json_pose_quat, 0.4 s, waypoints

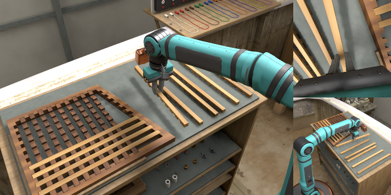R 631 268 73, 0 0 -100, -17 99 0, 17. Camera -142 564 788, 70 -22 -67, -32 -95 -2
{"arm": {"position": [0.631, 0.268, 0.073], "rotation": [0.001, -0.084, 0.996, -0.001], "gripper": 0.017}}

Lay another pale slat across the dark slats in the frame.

{"arm": {"position": [0.598, 0.376, 0.095], "rotation": [0.002, 0.157, 0.988, -0.001], "gripper": 0.000}}
